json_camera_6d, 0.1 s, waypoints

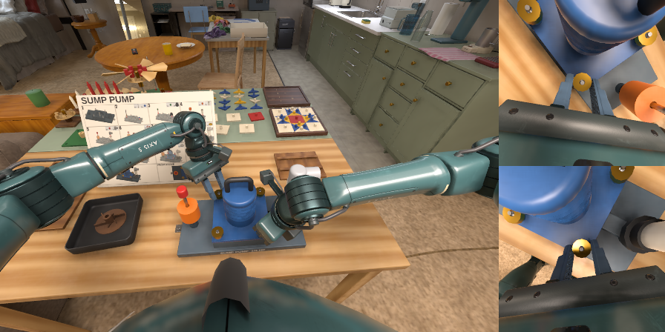R 43 156 506, -24 49 84, 73 -48 49, 29. L -91 74 588, 25 83 49, -69 51 -51, 29. Base. Camera 547, 0 -72 -70
{"right": {"position": [0.043, 0.156, 0.506], "rotation": [-0.641, -0.727, 0.246, 0.730, -0.478, 0.489], "gripper": 0.029}, "left": {"position": [-0.091, 0.074, 0.588], "rotation": [0.681, 0.211, -0.702, -0.689, 0.511, -0.514], "gripper": 0.029}, "base": [0.000, 0.000, 0.000]}

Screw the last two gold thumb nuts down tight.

{"right": {"position": [0.043, 0.156, 0.506], "rotation": [-0.553, -0.778, 0.299, 0.808, -0.412, 0.422], "gripper": 0.020}, "left": {"position": [-0.091, 0.075, 0.587], "rotation": [0.590, 0.269, -0.761, -0.777, 0.444, -0.446], "gripper": 0.020}, "base": [0.000, 0.000, 0.000]}
